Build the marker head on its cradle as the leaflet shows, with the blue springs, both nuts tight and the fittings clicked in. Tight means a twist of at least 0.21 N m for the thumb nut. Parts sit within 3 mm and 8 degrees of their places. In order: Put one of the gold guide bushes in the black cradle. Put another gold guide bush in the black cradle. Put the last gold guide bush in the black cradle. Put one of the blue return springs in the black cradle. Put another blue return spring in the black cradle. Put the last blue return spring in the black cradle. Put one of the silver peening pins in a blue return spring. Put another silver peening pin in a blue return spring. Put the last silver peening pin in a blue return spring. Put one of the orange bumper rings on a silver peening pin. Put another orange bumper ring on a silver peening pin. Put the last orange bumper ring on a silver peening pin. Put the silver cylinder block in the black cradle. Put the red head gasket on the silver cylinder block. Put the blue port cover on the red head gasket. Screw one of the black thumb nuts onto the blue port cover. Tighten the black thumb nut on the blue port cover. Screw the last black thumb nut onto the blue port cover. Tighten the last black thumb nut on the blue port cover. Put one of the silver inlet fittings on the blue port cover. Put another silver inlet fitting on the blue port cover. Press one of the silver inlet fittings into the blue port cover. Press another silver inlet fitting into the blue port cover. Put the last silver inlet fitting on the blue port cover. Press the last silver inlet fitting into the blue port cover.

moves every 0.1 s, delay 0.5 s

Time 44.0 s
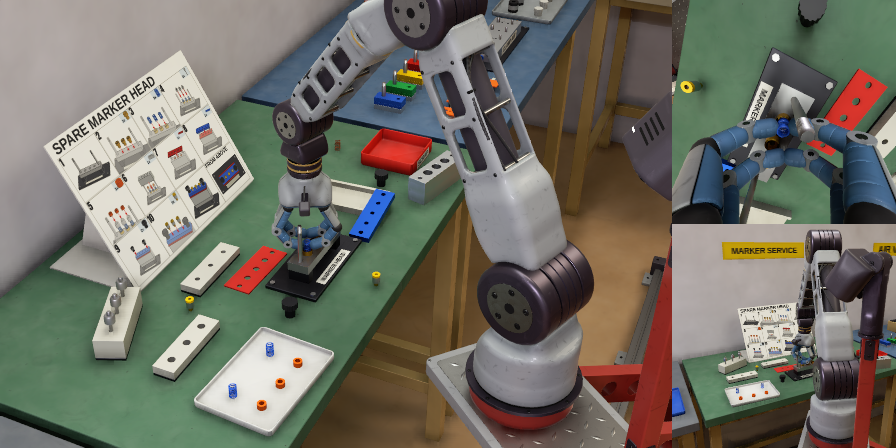C534 R488754616500600500400500498009t518487631i518512631m482506632r482494632e534624569

R500462500m500509500r500491500
R499453497500502499500t500499500i500502500
R494459479500505499500t500502501i500499501
R487476459500508500500
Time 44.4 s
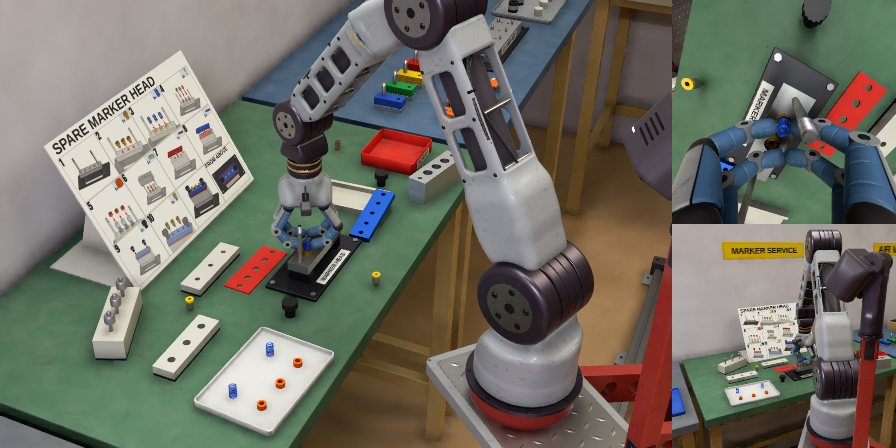C534 R487754616500600500400500493012t518486630i518514630m482508631r482492631e535623568

R483498444500511500500t500501500i500499500
R481512439500512500500
R481520436500513500500
R481520436500513500500
